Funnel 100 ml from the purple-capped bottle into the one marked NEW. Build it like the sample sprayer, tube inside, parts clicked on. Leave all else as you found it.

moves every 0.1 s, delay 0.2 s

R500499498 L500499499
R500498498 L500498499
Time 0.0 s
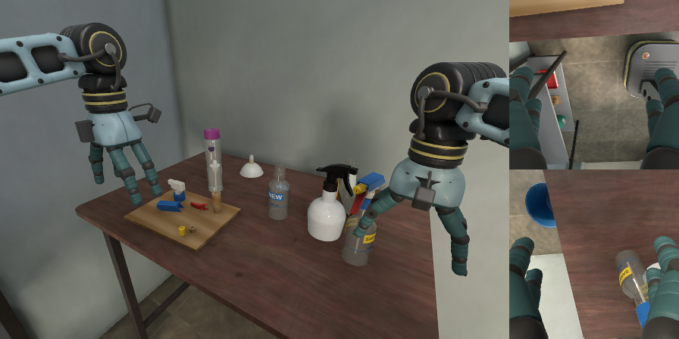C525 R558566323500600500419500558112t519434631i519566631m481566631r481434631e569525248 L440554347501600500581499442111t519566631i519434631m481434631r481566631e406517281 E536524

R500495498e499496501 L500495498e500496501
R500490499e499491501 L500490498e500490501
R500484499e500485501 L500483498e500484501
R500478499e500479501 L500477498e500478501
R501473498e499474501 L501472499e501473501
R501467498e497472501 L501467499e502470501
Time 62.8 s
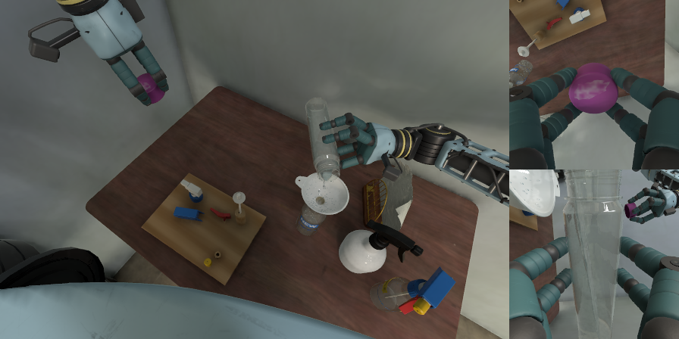C558 R535600326400500500500401511041t519471630i519528631m481528630r481472631e611570258 L455568332514598510441500580029t519522630i519477630m481482630r481517630e387542287 E514558

Li503546466m504540473r504459472
Li503546467m504540473r504459472
Li503546467m504540473r504459472
Li503546466m504540473r504459472
Li503546466m504540473r504459472
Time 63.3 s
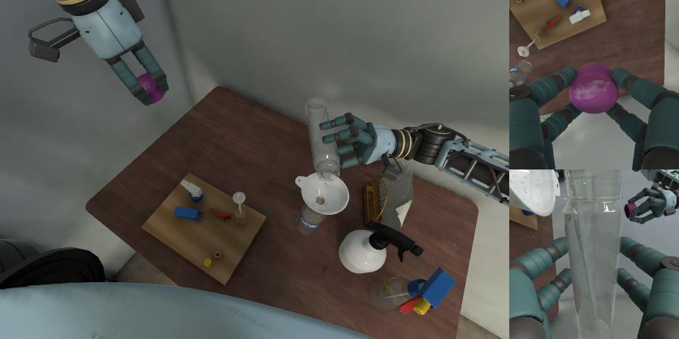C558 R535600326400500500500401510041t519471630i519528631m481528630r481472631e611570258 L455568332514598510441500580029t519522630i519477630m481483630r481517630e387542287 E514558

Li503546466m504540473r504459472
R500499499501500500500 Li503546466m504540473r504459472
R500498499 Li503546466m504540473r504459472
Li503546466m504540473r504459472
R500498498501500500500 Li503546466m504540473r504460472
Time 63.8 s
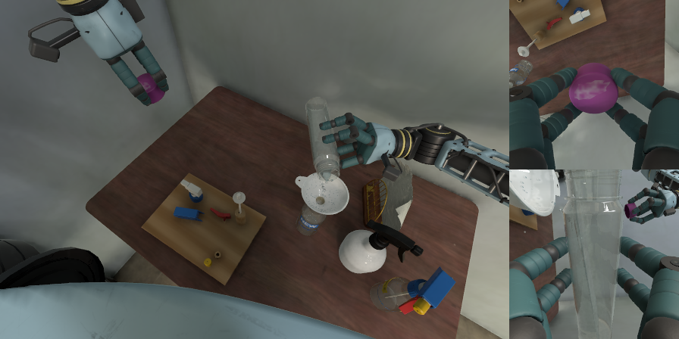C558 R535600326400500500500400510041t519471630i519528631m481528630r481472631e611570258 L455568332514598510441500580029t519522630i519477630m481483630r481517630e387542287 E514558

Li503546466m504540473r504460472
Li503546466m504540473r504459472
R500499499501500500500 Li503546466m504540473r504459472
Li503546466m504540473r504460472
Li503546466m504540473r504460472
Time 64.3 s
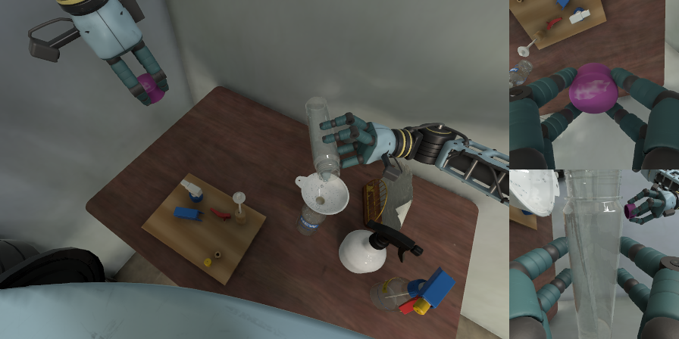C558 R535600325400500500500400509041t519471630i519528631m481528630r481472631e612570258 L455568332514598510441500580029t519522630i519477630m481483630r481517630e387542287 E514558

R500499499501500500500 Li503546466m504540473r504460472
Li503546466m504540473r504460472
Li503546466m504540473r504460472
Li503546466m504540473r504460472
R500499498501500500500 Li503546466m504540473r504460472
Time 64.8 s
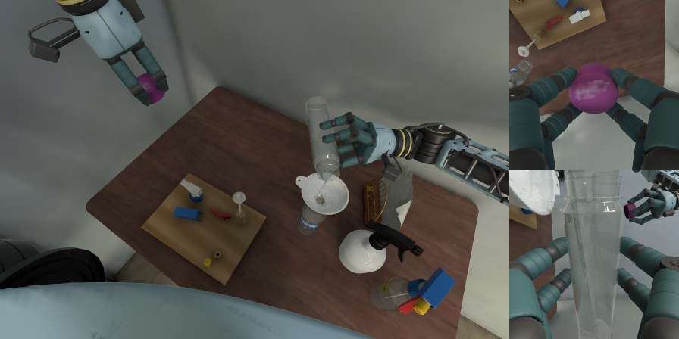C558 R535600326400500500500400509041t519471630i519528631m481528630r481472631e611570258 L455568332514598510441500580029t519522630i519477630m481483630r481517630e387542287 E514558

Li503546466m504540473r504460472
Li503546466m504540473r504460472
Li503546466m504540473r504460472
R500499499501500500500 Li503546466m504540473r504460472
Li503546466m504540473r504460472
